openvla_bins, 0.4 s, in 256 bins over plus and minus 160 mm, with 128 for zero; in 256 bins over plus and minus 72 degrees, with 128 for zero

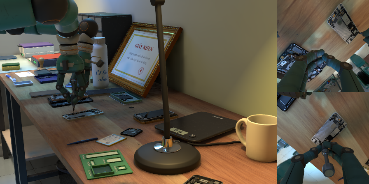R -216 21 1248, 2 97 25, 98 3 -20, 3, tips 0 -9 145, 12 9 146, -12 13 145. L -223 0 1384, -18 98 1, -34 -5 -94, 0, tips 0 6 145, 12 -4 146, -12 -3 146. Base. Camera 391, -2 -97 -25

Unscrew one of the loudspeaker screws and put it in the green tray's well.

131 130 128 130 194 145 0 128 128 128 128 128 128 128 128 128 128 128 128 128 128 128 0 128 128 128 128 128 128 128 128 128 128 128 128
